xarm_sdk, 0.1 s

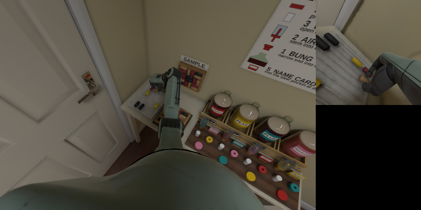R 734 284 38, 18 3 -98, 22 97 7, 11, tips 19 35 149, 21 77 150, 8 53 90, -13 49 80. Base. Head 21 55. Camera 97 26 802, 54 21 -82, 36 -93 0
arm.set_servo_cartesian([734.4, 283.6, 38.3, 176.2, 9.8, 166.6])
arm.set_gripper_position(78)
arm.move_thumb(19.5, 35.1, 148.5)
arm.move_index(20.9, 76.8, 150.1)
arm.move_middle(8.3, 52.9, 89.7)
arm.move_ring(-13.4, 48.6, 79.6)
base.move(0.0, 0.0, 0.0)
head.move(21.3, 54.9)

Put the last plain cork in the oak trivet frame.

arm.set_servo_cartesian([734.6, 283.8, 30.9, 176.4, 9.8, 166.6])
arm.set_gripper_position(76)
arm.move_thumb(19.6, 35.0, 148.5)
arm.move_index(20.5, 76.4, 150.4)
arm.move_middle(8.3, 52.8, 89.8)
arm.move_ring(-13.4, 48.6, 79.3)
base.move(0.1, 0.0, 0.0)
